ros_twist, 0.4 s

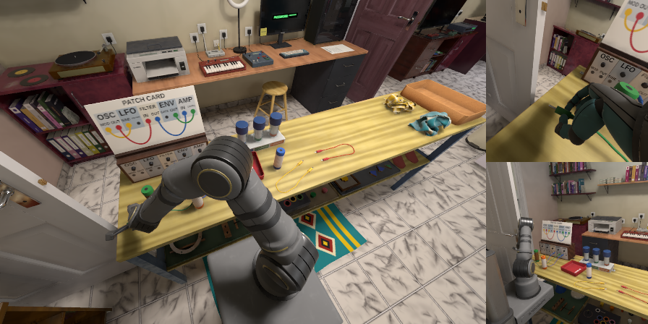R 375 401 46, -5 42 -91, 99 10 0, 2, tips 15 28 90, 15 48 91, 5 37 54. Base. Camera 11 131 669, 59 -24 -77, -37 -93 0

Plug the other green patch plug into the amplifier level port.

twist: {linear: {x: 0.033, y: -0.028, z: 0.191}, angular: {x: -0.02, y: 0.03, z: -0.24}}
gripper: {position: 0.000}
thumb: {thumb_x: 0.001, thumb_y: 0.005, thumb_z: -0.001}
index: {index_x: 0.002, index_y: -0.007, index_z: -0.001}
middle: {middle_x: 0.000, middle_y: 0.000, middle_z: -0.003}
cmd_vel: {linear: {x: 0.000, y: 0.000}, angular: {z: 0.000}}
